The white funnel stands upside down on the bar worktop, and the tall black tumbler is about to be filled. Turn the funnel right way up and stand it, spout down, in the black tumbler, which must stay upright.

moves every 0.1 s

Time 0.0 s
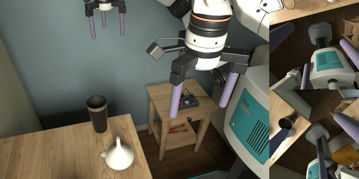C539 R474589451500600500474500597116e556567486 L534577336500600500474500597116e600548272

R502499499 L502499499
L496503503
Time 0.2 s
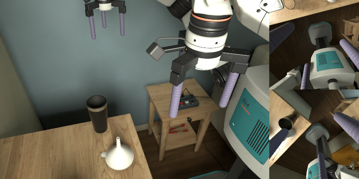C539 R474589451500600500474500597116e556567486 L533577336500600500474500597116e600548272

L487510509
L477518516500499500500
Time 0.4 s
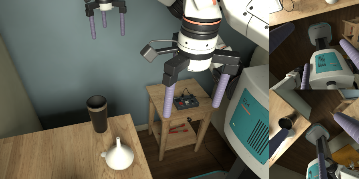C539 R474588451500600500474500597116e556568486 L530580339500600500474500596116e597548274

L471524521500498500460e469510514
L468527523500498501460e466513516
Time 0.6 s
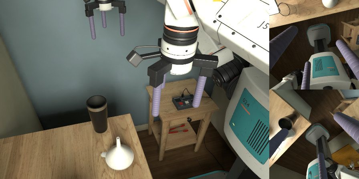C539 R474589451500600500474500597116e556568486 L522586344501600499472501596086e591550277

L468529522501498501460e467514517
L469530521501497501473e469515518
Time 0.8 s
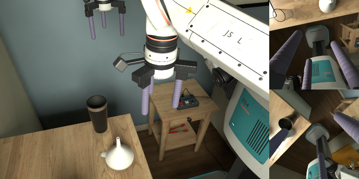C539 R474589451500600500474500597116e556568486 L515592349501600500470500596076e584553281

L470531521500497501500e469516519
L471532521500497501500e470517519
